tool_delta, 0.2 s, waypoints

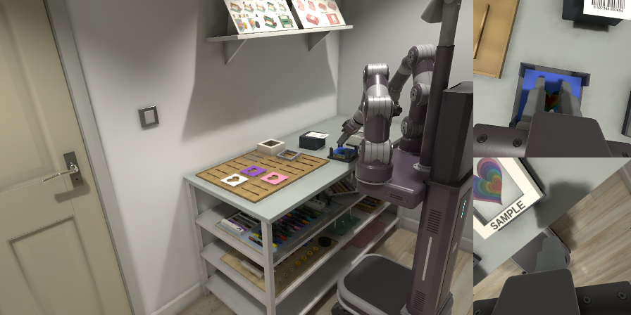R 775 531 1600, -3 99 10, 98 1 21, 0. L 505 557 1518, -39 83 39, 72 0 70, 21. Base. Camera 1445, -3 37 93, 100 8 0

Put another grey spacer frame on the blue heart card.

R500500500500500500500 L556462532500500500500 B500500500
